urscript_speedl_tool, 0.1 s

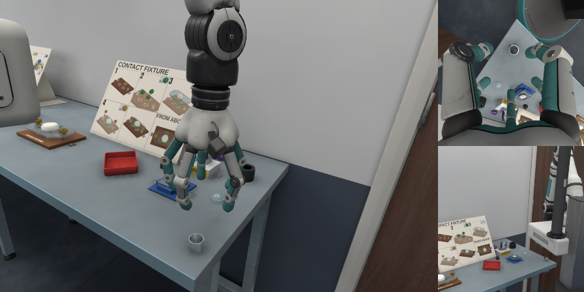R -7 246 403, 0 100 0, -70 0 72, 94, tips 0 -60 147, 50 -16 147, 31 42 147, -31 42 147, -50 -16 147. Base. Camera 370, 3 38 93, 100 -8 0

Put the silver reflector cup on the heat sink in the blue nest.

speedl(in_tool([0.036, -0.011, 0.133, 0.00, 0.00, 0.00]), a=5)
rq_move(135)
set_thumb([0.000, 0.033, 0.000])
set_index([-0.031, 0.013, 0.000])
set_middle([-0.019, -0.036, 0.000])
set_ring([0.019, -0.036, 0.000])
set_little([0.032, 0.013, 0.000])
set_base([0.000, 0.000, 0.00])
